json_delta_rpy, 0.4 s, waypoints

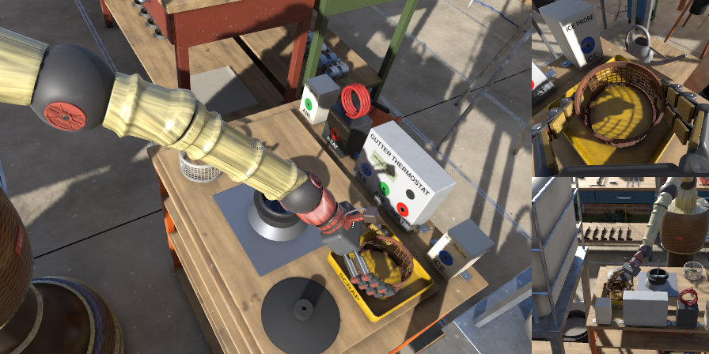R 946 -204 823, 70 -39 -60, -49 -87 1, 114. Camera 527 -495 1580, 22 59 -78, 97 -24 10

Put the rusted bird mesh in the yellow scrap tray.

{"arm": {"position": {"x": 0.1, "y": 0.2, "z": -5.2}, "rotation": {"roll": 0.4, "pitch": 0.1, "yaw": 0.0}, "grip": 1.00}}
